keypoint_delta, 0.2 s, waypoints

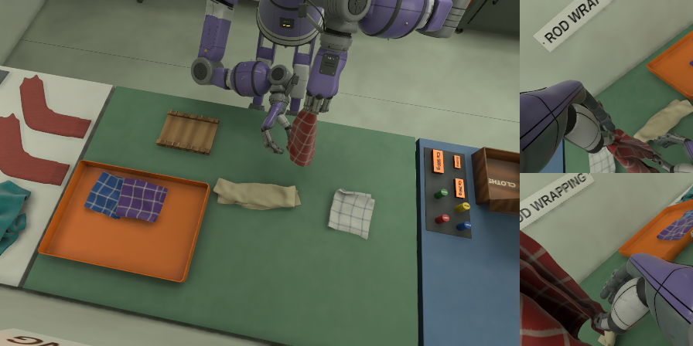R 95 806 419, 49 38 -78, -85 0 -53, 24, tips 15 27 125, 21 66 125, 4 67 125, -12 67 121. L 134 583 419, 0 100 0, 24 0 97, 0, tips 15 -42 123, 21 -55 125, 4 -53 124, -13 -49 122. Base. Camera 971, 2 93 38, 100 -2 0

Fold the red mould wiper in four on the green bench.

R500502492496500498504500503t500500500i500499500m500500500r500500500 L501500501500499499500499499t501493498i500508497m500500499r500500500 B500500500
